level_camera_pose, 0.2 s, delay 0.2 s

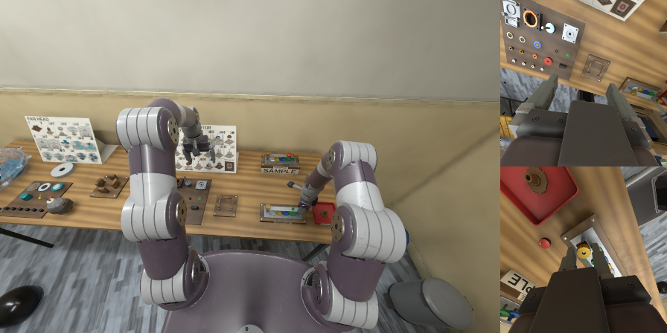R 257 770 378, 1 100 1, -44 1 -90, 33. L -216 556 504, 0 100 0, 100 0 9, 94. Base. Camera 861, 0 77 64, 100 0 0
R564693344501600501456501410033 L446639376500600500600500509094 B500500500

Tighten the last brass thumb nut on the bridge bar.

R564693344501600501549501413033
